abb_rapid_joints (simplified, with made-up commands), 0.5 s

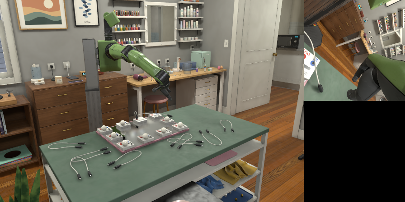R joints -50 100 47 88 10, 364 -591 976, 53 12 -84, -10 99 7, 12, tips 15 28 124, 15 66 125, 6 44 74, -10 40 66. Torso joints 700. Base. Camera -98 -2019 1415, 23 93 -29, 97 -24 -2
MoveAbsJ [-50.0,100.1,46.7,87.8,10.3], v10, fine, tool0;
g_MoveTo 12.0;
Set_thumb [15.2,27.8,124.2];
Set_index [15.1,65.9,125.2];
Set_middle [6.2,43.7,74.3];
Set_ring [-10.0,40.4,65.7];
Set_torso [700.3];
Set_base [0.0,0.0,0.0];

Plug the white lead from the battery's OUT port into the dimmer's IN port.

MoveAbsJ [-49.9,100.2,46.2,88.8,10.5], v150, fine, tool0;
g_MoveTo 12.2;
Set_thumb [15.5,27.2,124.0];
Set_index [15.0,65.7,125.2];
Set_middle [6.1,43.8,74.6];
Set_ring [-10.0,40.4,65.8];
Set_torso [642.6];
